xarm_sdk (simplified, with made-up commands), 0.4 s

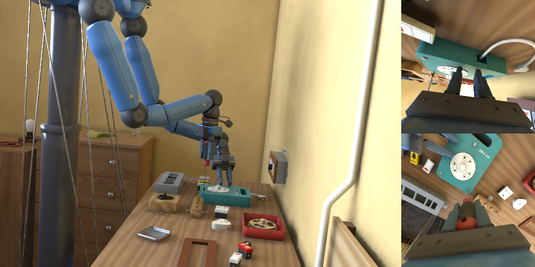R 450 52 187, -1 -1 -100, 74 -67 0, 33. L 528 177 60, 20 -68 -70, 96 28 0, 29. Base. Camera 576 -1520 489, -10 99 -14, 99 11 9
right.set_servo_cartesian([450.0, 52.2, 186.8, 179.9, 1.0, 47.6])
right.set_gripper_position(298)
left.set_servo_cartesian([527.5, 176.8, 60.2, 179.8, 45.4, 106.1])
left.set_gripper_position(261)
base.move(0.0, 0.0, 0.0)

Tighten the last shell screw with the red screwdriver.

right.set_servo_cartesian([450.7, 51.7, 189.4, 180.0, 0.7, 71.9])
right.set_gripper_position(0)
left.set_servo_cartesian([527.1, 176.6, 57.9, 179.8, 45.2, 106.2])
left.set_gripper_position(262)
base.move(0.0, 0.1, 0.0)
